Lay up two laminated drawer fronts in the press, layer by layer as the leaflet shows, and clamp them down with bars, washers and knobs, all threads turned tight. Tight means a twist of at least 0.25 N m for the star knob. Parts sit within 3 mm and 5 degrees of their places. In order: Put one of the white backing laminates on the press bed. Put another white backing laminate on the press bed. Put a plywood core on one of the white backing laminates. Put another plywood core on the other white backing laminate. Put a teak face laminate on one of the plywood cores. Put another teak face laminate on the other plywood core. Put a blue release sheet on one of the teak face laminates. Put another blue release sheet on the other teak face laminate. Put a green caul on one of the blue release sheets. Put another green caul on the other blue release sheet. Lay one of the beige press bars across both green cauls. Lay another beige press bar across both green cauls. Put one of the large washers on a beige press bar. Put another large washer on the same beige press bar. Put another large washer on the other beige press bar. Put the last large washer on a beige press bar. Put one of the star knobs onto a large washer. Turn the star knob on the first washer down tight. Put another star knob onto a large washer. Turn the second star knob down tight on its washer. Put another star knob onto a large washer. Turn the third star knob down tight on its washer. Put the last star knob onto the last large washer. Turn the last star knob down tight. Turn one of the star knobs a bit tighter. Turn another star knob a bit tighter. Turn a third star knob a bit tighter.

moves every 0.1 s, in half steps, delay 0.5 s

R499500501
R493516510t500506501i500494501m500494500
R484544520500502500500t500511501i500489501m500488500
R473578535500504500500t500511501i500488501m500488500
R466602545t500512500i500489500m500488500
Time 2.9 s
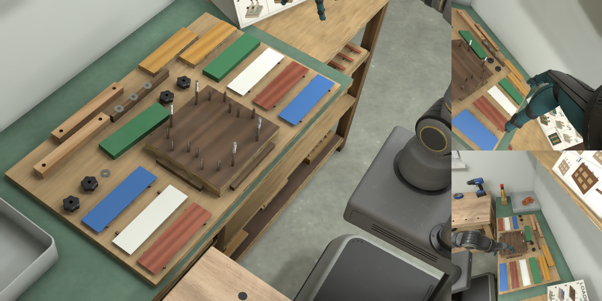C552 R556750553500600500415500553080t513490603i518589604m503590605e635708486

R462616550500504500500t500509500i500494500
R461622551500506500500t500511500i500494500m500496500
R461626551t500502500i500499500m500498500
R462626550501506501500t500501500
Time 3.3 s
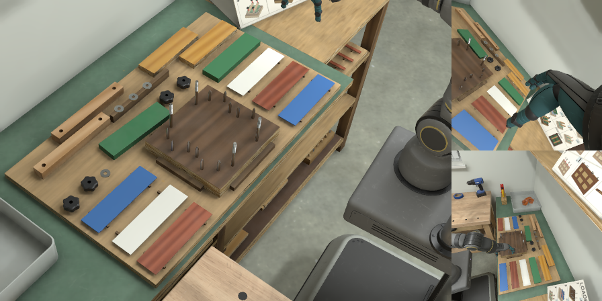C552 R554756555500600500416500554067t513499605i518579606m503580605e633708488

R464626551501506501500t501515498i500490499m500493499
R465626549t500501500i500498500m500497500
R464626548501504501500t500509499i500494500m500496500
R465628547501504501500t499494500i500503500m500500501
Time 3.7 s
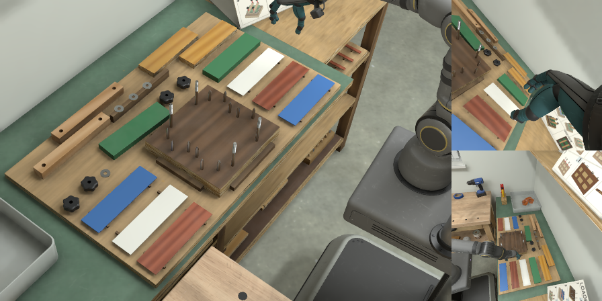C552 R547778564501600500417501556050t513509605i518572606m503573605e624709496

R468620541501504501500t500495500
R473606535501504501500i500502500m500501500
R480578525
R488548516
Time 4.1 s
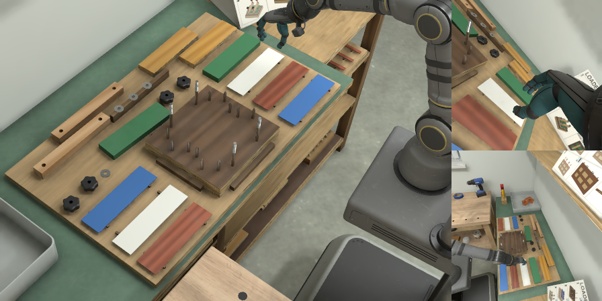C552 R542796571500600500419500558040t513515604i518567605m503568605e613715507

R493524507
hold
hold
hold
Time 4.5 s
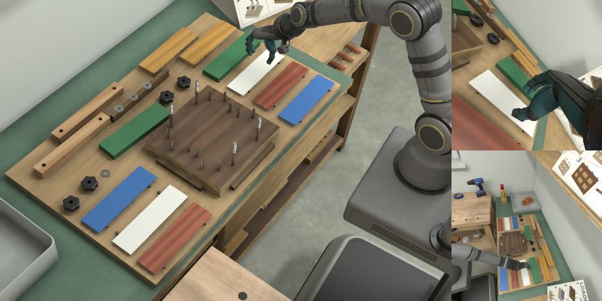C552 R537815577500600500420500560046t513510604i518569605m503569605e605723517

R500502500
R501518499499500499500
R501536499
R501542499
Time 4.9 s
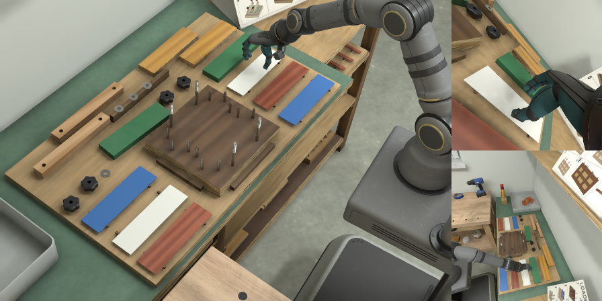C552 R536817578500600501420500560046t513510604i518568605m503569605e604725519

R501538499
R503524500
hold
hold
hold
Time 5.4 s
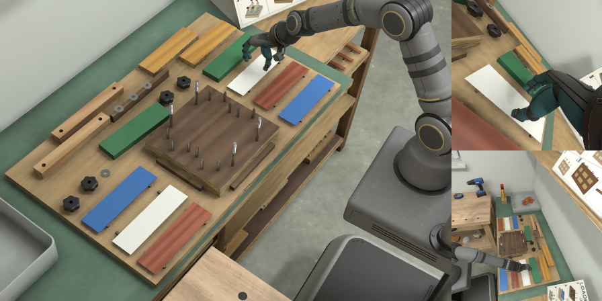C552 R536820578500600500420500560046t513510604i518568605m503569605e603726521

Rt500506500i500495500m500495500
hold
Ri500495500
R500504500t499500500i500495500m500495500
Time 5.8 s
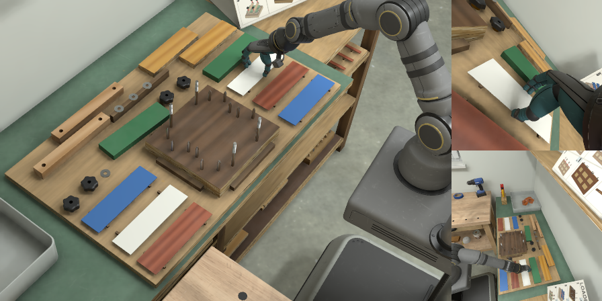C552 R537824578500600500420500560046t513510604i518568605m504569605e603727522

Rt500503500i500498500m500499500
Rt500507499i500496499m500498499
Rt501512499i500495499m500498500
hold
R500500500i500494499m500497500
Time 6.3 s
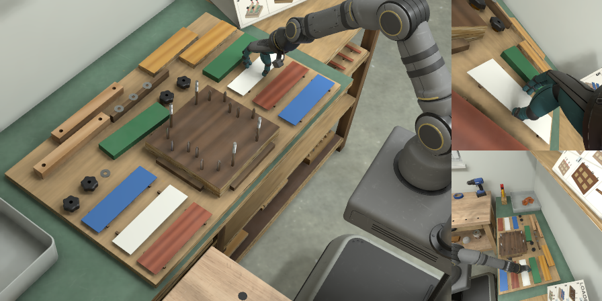C552 R537824578500600500420500560040t513512604i518564605m504566605e603727522

R500492500
R500478500
R500460500
R498438490
R492418471
R485404448
R479400429
R474410410
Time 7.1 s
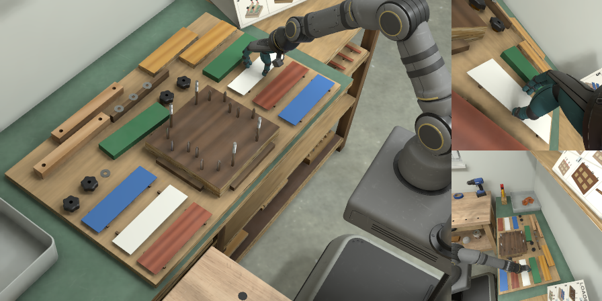C552 R537822578500600500420500560040t513513605i518564605m504567605e603726521

R471428396
R467446385
R464460380
R463468375
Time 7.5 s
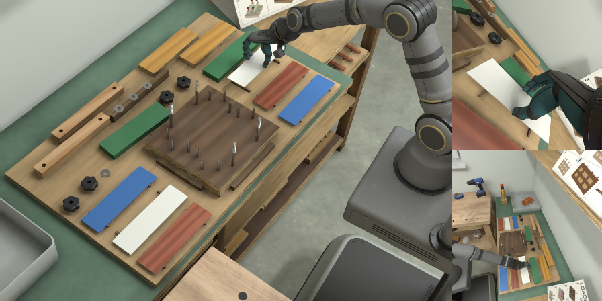C552 R535807571500600500420500560040t513513605i518564605m504567605e605719511

R463474373
R463476373
R463476373
R463476373
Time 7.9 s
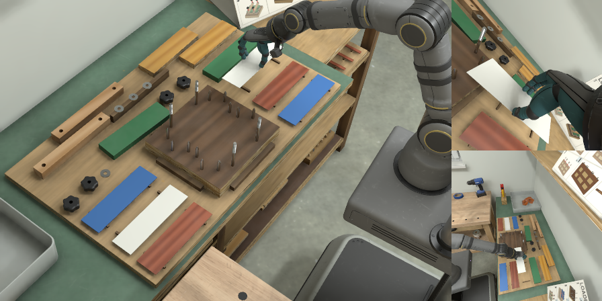C552 R529797553500600500420500560040t513513605i518564605m504567605e608714498

R463476373
R467496382
R472530398
R479562426
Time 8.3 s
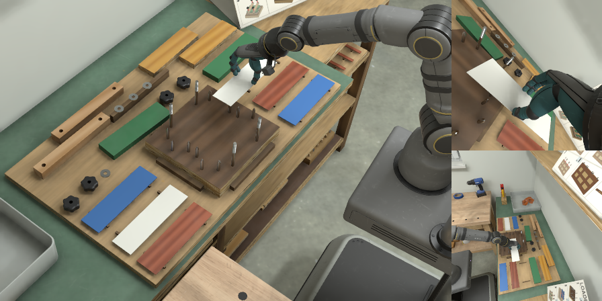C552 R523792532500600500420500560040t513513605i518564605m504567605e610712489

R488578457
R495568482
R500548497
hold
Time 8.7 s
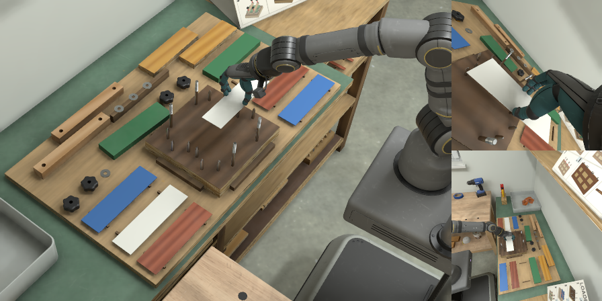C552 R518790514500600500420500560040t513513605i518564605m504567605e610712484

R500510503
hold
hold
hold
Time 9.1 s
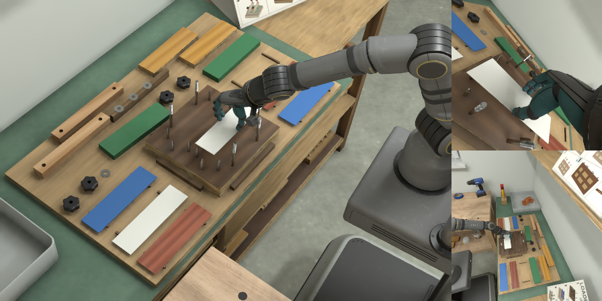C552 R516802507501600500420500560040t513513605i518564605m504567605e605715480

hold
hold
hold
R502498504
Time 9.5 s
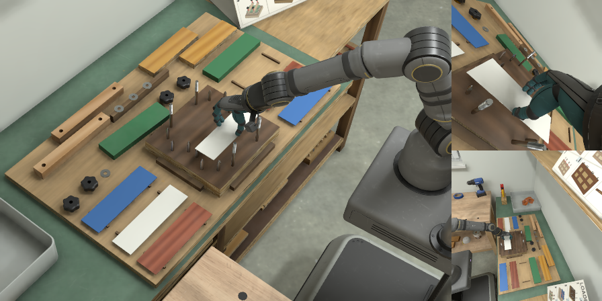C552 R516804507500600500420500560040t513513605i518564605m504567605e604716479

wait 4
R500508500501502499500
R500516500504502498500
R500520500
R499520501
R500518503
R500518503
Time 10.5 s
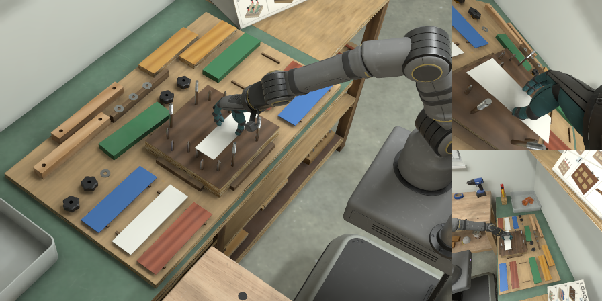C552 R516804507501600500420500560040t513513605i518564605m504567605e604716479

R501518501
R500518500
R500524500
R499528501
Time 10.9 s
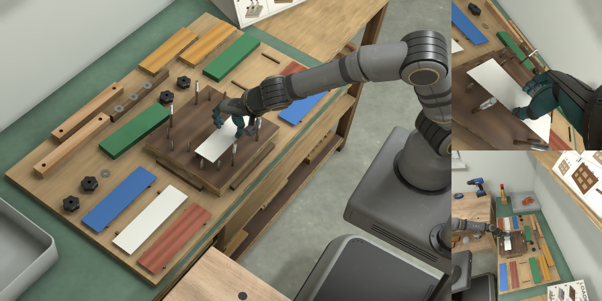C552 R516807507501600502421500561040t513513605i518564605m504567605e602717478

R500534503
R500534503
R501524501
hold
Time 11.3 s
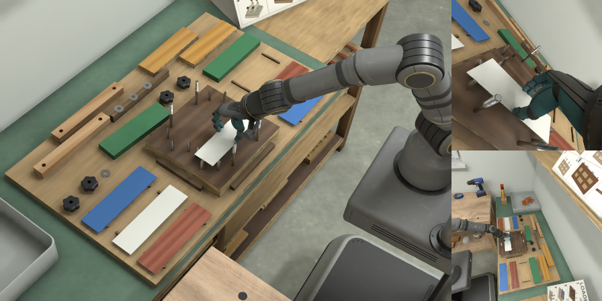C552 R516810507501600502421500561040t513513605i518564605m504567605e600718477

hold
hold
hold
hold
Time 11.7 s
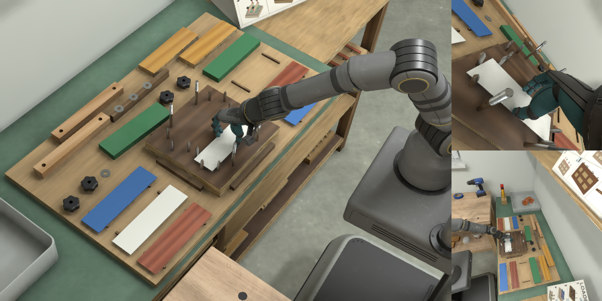C552 R516816507501600502421500561040t513513605i518564605m504567605e597720475

R500498503t500507499i500496499m500498499
Rt500501500i500501500m500500499
R500492503t500498500i500504500m500502500
R500472500t500497500
R500448500
R501420501
R500402503
R500398503
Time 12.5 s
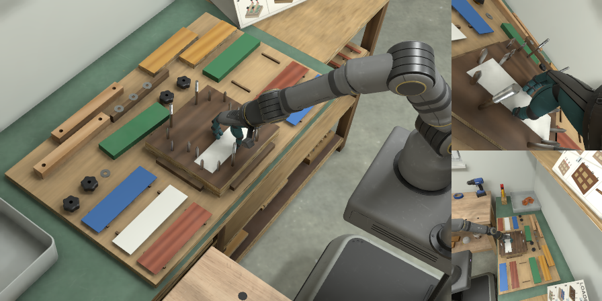C552 R516816507501600502421500561040t513513605i518565605m504567605e597720475

R500408503
R501438501
R501466501
hold
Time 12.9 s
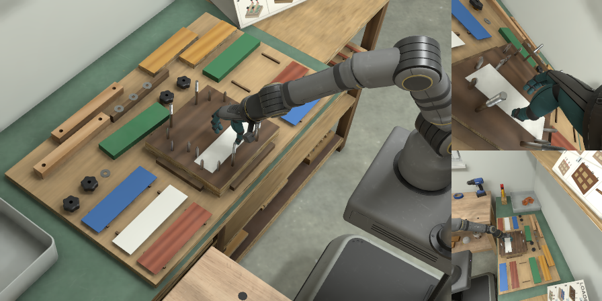C552 R516805507501600502421500561045t512510605i518568605m504569605e603716478

hold
hold
hold
B503502499
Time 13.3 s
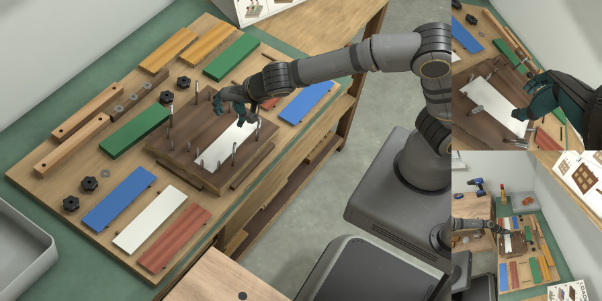C552 R516794507501600502421500561045t512510605i518568605m504569605e608713481

B513509494
B527517489
B540525484
B546529481
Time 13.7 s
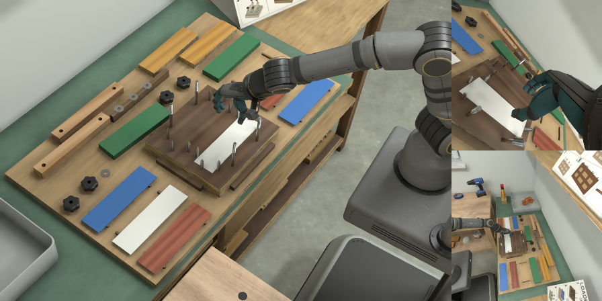C552 R516793507501600502421500561045t512510605i518568605m504569605e608713481

B546529481
B541525483
B531519487
B516510493
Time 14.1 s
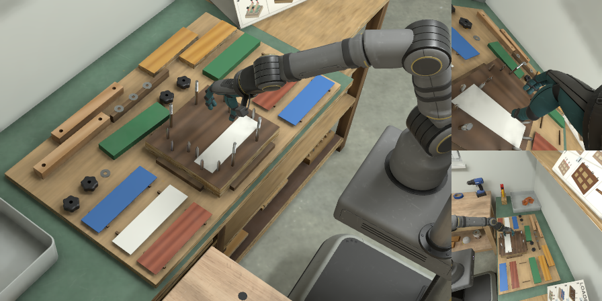C552 R506793511501600502422500563045t512510605i518568605m504569605e597713482

hold
hold
hold
hold
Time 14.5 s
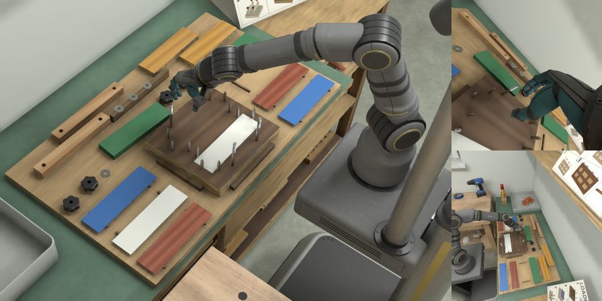C552 R487793518502600502425500567045t512510605i518568605m504569605e578713485

hold
hold
E504498
E524491
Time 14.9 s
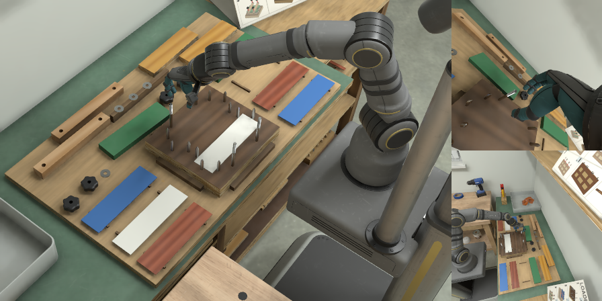C552 R487793518501600502426500567045t512510605i518568605m504569605e576713485

E554480
E581470
E591466
E578471
hold
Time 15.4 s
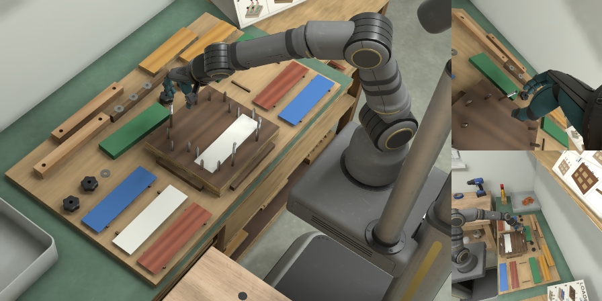C552 R486793518501600502426500567045t512510605i518568605m504569605e576713485

hold
hold
hold
hold
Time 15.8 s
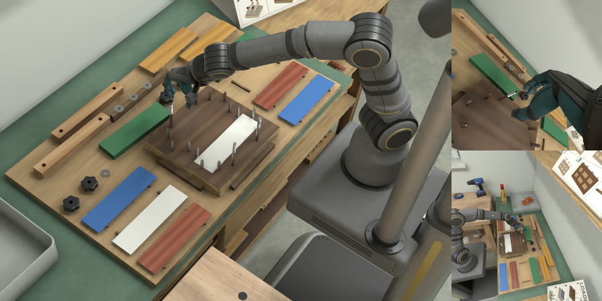C552 R486793518501600502426500567045t512510605i518568605m504569605e576713485

hold
hold
R496478484
R492464462500498500500
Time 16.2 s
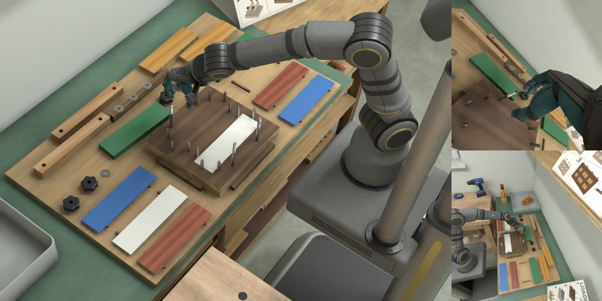C552 R486793518501600502426500567045t512510605i518568605m504569605e576713485

R483472426
R478500397498496501500
R473530379498496501500
R472548373498494501500
R472558373498494501500
R473562375498494501500
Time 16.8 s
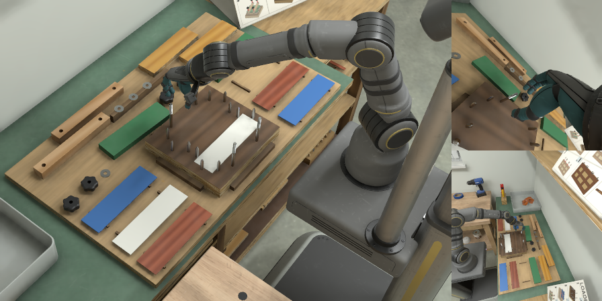C552 R485789513501600502425500566045t512510605i518568605m504569605e578713484

R474564377
R473564375498496501500
R474564377498494501500
R473564379
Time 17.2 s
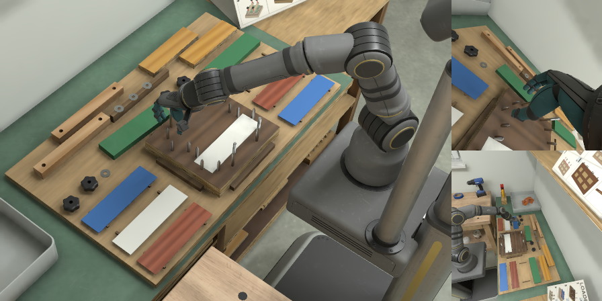C552 R481795493501600501423500564045t512510605i518568605m504569605e573715477

R477560395498496501500
R483554417498496501500
R488540445
R494524470
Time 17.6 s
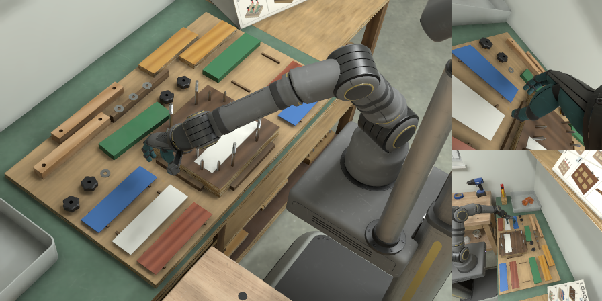C552 R476806472501600501422500562045t512510605i518568605m504569605e567722468

hold
hold
hold
hold
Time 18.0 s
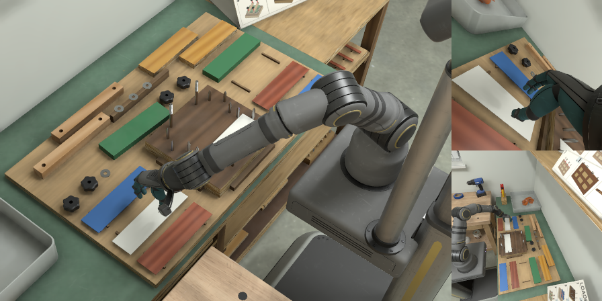C552 R473815456501600500420500561045t512510605i518568605m504569605e562730460

hold
hold
hold
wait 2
R500518504501500502500
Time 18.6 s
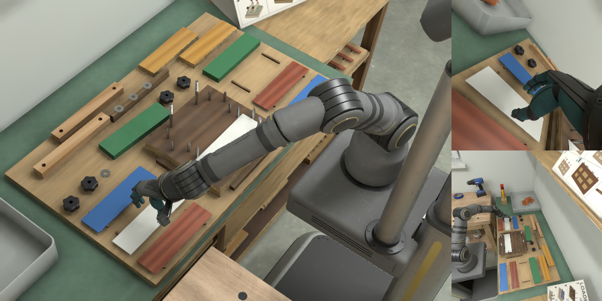C552 R472817455500600500420500560045t512510605i518568605m504569605e561731459

R503536505
R503544505
R502538504
R501524502
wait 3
Rt500505500i500495500m500495500
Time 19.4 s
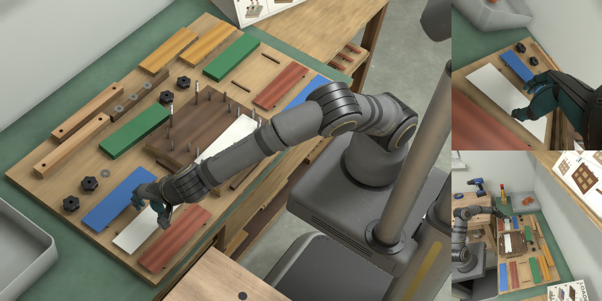C552 R472822455500600501420499560045t512510605i518568605m504569605e560734458

hold
Ri500495500m499500500
Rt500505500i500495500m500501500
Rt501502500i500499500m500499500
Rt501506499i500496499m500497499
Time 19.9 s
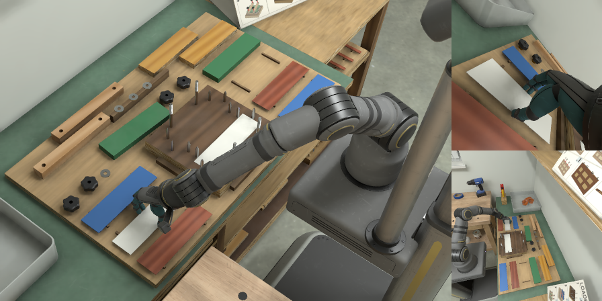C552 R472824455500600500420499560045t512510605i518568605m504568605e559734457

Rt501510498i500494499m500495499
Rt501511498
R501498502
R501490502
R501474502
R502452504
R506428517
R513404536
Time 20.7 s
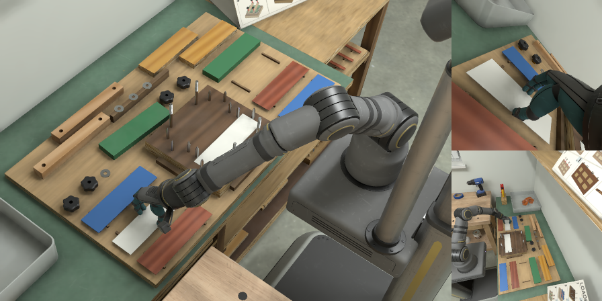C552 R472824455499600501420499560040t512512604i518564605m503567605e560734457

R524394562
R533394584
R540412603
R547434617500500500500
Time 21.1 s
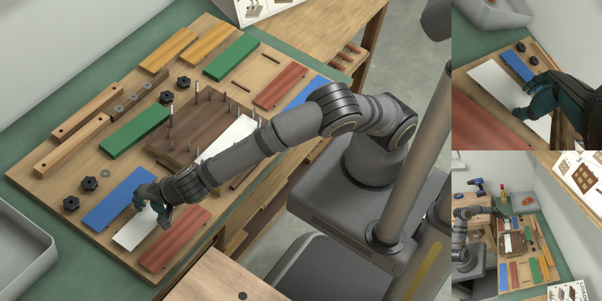C552 R473818456500600500420499560040t512513604i518564605m503567605e561731459

R550454627
R553466632
R554470634
R554472634
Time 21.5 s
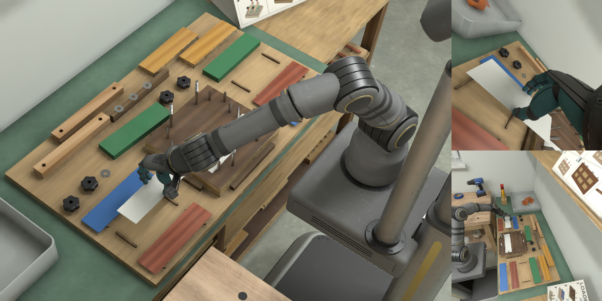C552 R477801467499600500420499560040t512513604i518564605m503567605e570720468

R555474636
R552474635
R551492629
R547524615
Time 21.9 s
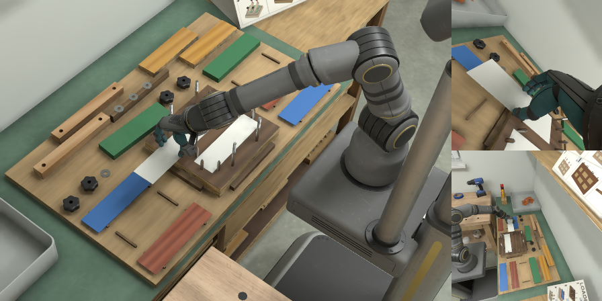C552 R486794491499600500420499560040t512513604i518564605m503567605e579713479

R535554588
R520576553
R507570523
R502552508
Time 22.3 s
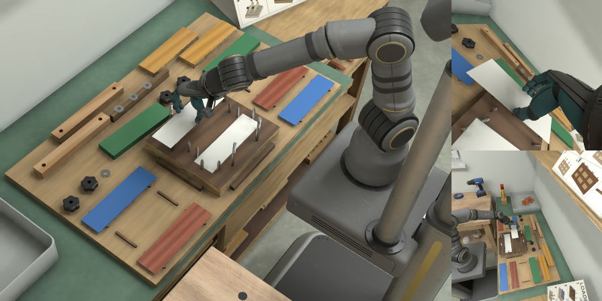C552 R495791512499600500420499560040t512513604i518564605m503567605e587710487

R501528502
hold
hold
hold
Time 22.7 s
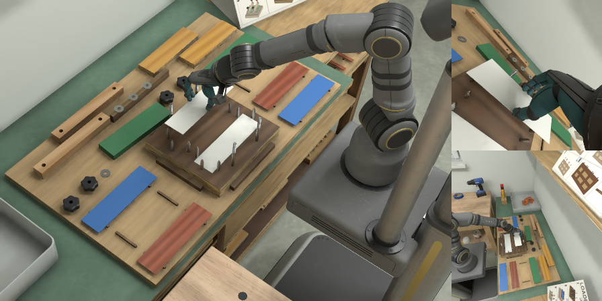C552 R498800521499600500420499560040t512513604i518564605m503567605e584710488

hold
R499506503
R498514501
R498518501
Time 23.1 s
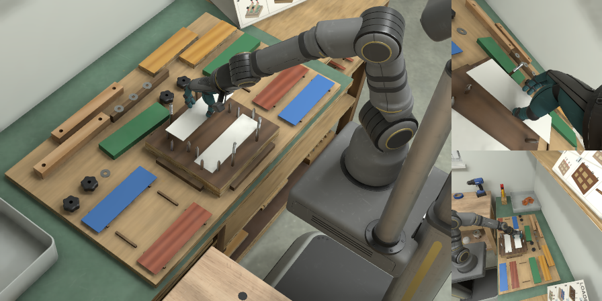C552 R498804521499600500420499560040t512513604i518564605m503567605e582711487

R498520501
R499518503
R499518503
R501518502
R501518502
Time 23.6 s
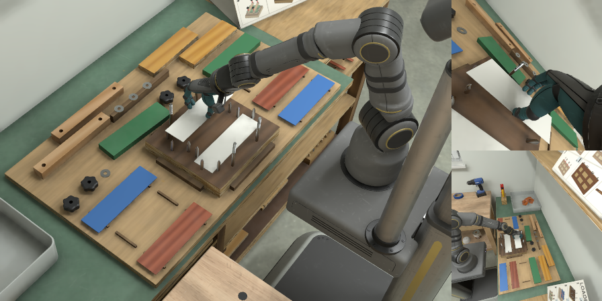C552 R498806521499600500420499560040t512513604i518564605m503567605e580712486

R501522502
R501528502
R501534502
R501534502
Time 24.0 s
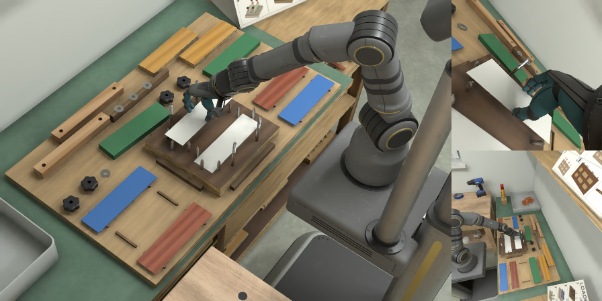C552 R498809521499600500420499560040t512513604i518564605m503567605e578713485

R501524502
hold
hold
hold
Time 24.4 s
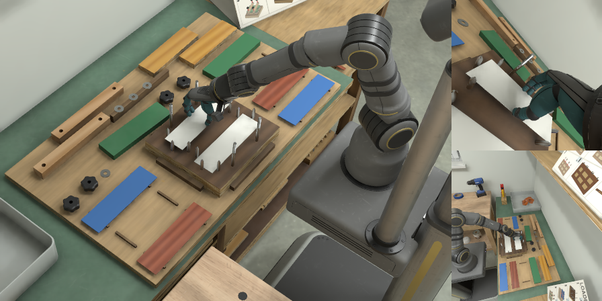C552 R498813521499600500420499560040t512513604i518564605m503567605e574714484

hold
hold
R500502500
hold
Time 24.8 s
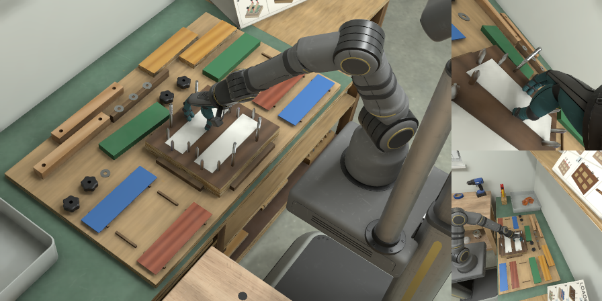C552 R498816521499600500420499560040t512513604i518564605m503567605e572715482

hold
R500502500
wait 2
Rt501509499i499495499m500497499
R501494502t501501500i499502500m500502500
R499466503t500492500i500510500m500508500
R497432508t500489500i500512500m500510500
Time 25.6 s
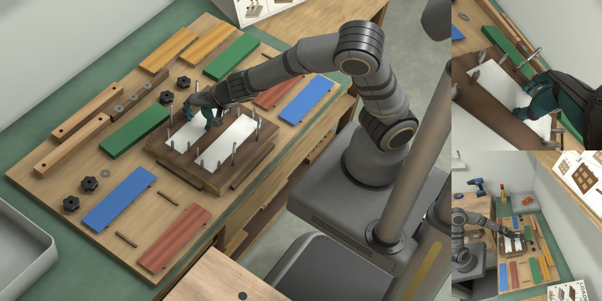C552 R498816521499600501420499560040t512513604i518564605m503567605e572716482

R494398519t500489500
R488382535i500505500
R479392564
R470412591
R461442614
R456468627500498500500
